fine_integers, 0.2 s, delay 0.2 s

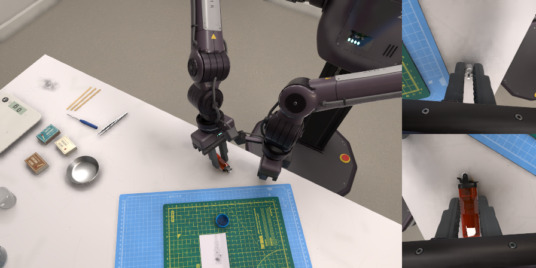R 495 -224 16, 13 34 -93, 94 -35 0, 22. L 471 -103 19, 0 0 -100, -98 -22 0, 10. Camera 894 -86 765, -50 -25 -83, -49 87 3
49510,-22361,1587,-23817,-16497,-4561,2190,47084,-10258,1881,24482,-19647,22,1036

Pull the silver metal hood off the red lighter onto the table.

49447,-22438,1396,-23873,-16511,-4484,2,47122,-10164,1321,24510,-19639,19,2236
